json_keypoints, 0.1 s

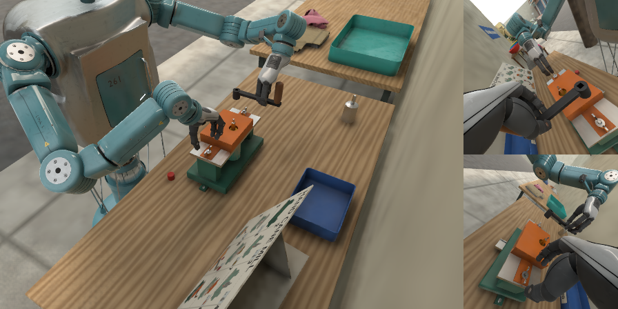R 458 -45 188, 0 0 -100, 26 97 1, 52, tips 15 13 125, 24 80 126, 6 80 125. L 541 164 232, -4 -1 -100, -5 100 0, 12, tips 15 -34 124, 21 -61 125, 5 -62 124. Base. Camera 851 -625 797, -34 64 -69, 88 48 1
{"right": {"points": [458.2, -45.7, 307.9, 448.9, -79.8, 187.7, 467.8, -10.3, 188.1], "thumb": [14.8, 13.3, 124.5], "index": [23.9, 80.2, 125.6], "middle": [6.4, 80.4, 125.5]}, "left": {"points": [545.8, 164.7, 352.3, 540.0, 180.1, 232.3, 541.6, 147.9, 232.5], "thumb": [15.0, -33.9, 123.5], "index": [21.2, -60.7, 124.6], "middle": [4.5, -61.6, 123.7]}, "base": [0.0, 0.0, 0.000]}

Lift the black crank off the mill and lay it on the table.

{"right": {"points": [457.7, -45.3, 307.6, 448.2, -79.5, 187.4, 467.5, -9.6, 187.8], "thumb": [14.9, 12.9, 124.5], "index": [23.8, 80.6, 125.6], "middle": [6.5, 80.7, 125.4]}, "left": {"points": [530.4, 206.4, 355.1, 522.2, 215.9, 235.3, 523.7, 195.9, 235.3], "thumb": [17.3, -58.8, 113.5], "index": [20.1, -44.0, 117.8], "middle": [4.3, -52.2, 119.3]}, "base": [0.1, 0.0, 0.000]}
